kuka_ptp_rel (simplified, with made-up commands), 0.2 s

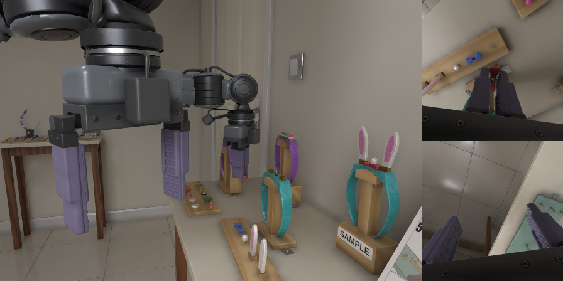R joints 27 -14 -25 68 -1 -99 30, 532 25 259, 0 0 -100, 0 100 0, 94. L joints -7 -3 30 100 17 -92 -33, 325 445 153, 0 0 -100, -24 97 0, 14. Torso joints 636. Base. Camera 775 -109 366, -70 69 -18, 71 71 0

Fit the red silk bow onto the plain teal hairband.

L: PTP_REL {A1 1.68, A2 1.40, A3 0.60, A4 1.53, A5 -6.84, A6 -3.84, A7 -9.13}
L: GRIP(12.1)
